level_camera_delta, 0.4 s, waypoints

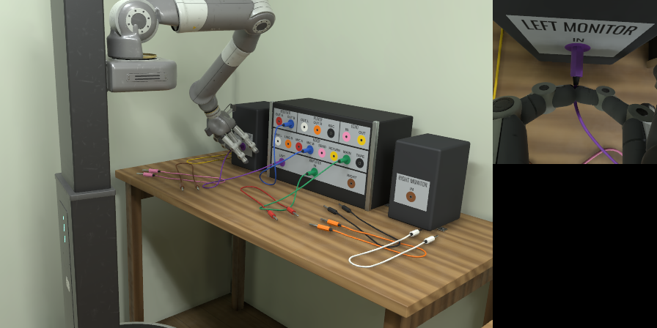R -39 513 2065, 40 84 36, 66 0 -75, 0, tips 0 -11 158, 30 103 172, 0 8 161, -30 103 172. Camera 599, 1 27 96, 100 -3 0

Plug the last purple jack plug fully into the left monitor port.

R494496495500500499524t500485500i500520485m500515499r500522484
